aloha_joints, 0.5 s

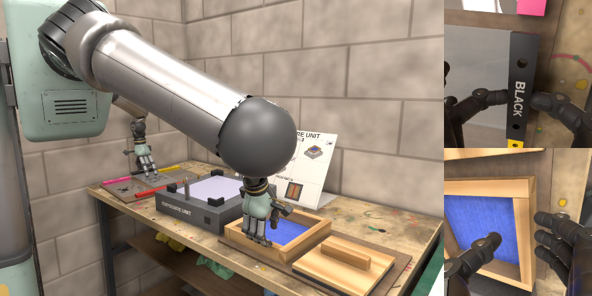R joints 43 59 -67 118 -58 -37 -67, 477 -219 85, 35 16 -92, -89 -24 -38, 37, tips 0 -28 145, 23 27 146, 0 27 146, -23 27 146. L joints 59 61 -90 26 -66 23 -21, 414 707 31, 3 -10 -99, -18 98 -11, 19, tips 0 21 129, 23 -82 143, 0 -16 131, -23 -81 144. Torso joints 833. Base. Camera -4 -828 477, 49 85 -21, 87 -50 -2
[1.030, 1.069, -1.568, 0.459, -1.144, 0.399, -0.373, 0.15, 0.000, 0.021, 0.129, 0.023, -0.082, 0.143, 0.000, -0.016, 0.131, -0.023, -0.081, 0.144, 0.753, 1.025, -1.175, 2.051, -1.014, -0.645, -1.174, 0.30, 0.000, -0.028, 0.145, 0.023, 0.027, 0.146, 0.000, 0.027, 0.146, -0.023, 0.027, 0.146, 0.833, 0.000, 0.000, 0.000]

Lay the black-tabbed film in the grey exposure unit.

[1.015, 1.381, -1.322, 1.145, -1.252, 0.196, -0.009, 0.03, 0.000, 0.010, 0.123, 0.023, -0.078, 0.145, 0.000, 0.002, 0.121, -0.023, -0.079, 0.144, 0.752, 1.024, -1.175, 2.047, -1.012, -0.644, -1.177, 0.30, 0.000, -0.028, 0.145, 0.023, 0.027, 0.146, 0.000, 0.027, 0.146, -0.023, 0.027, 0.146, 0.833, 0.000, 0.000, 0.000]
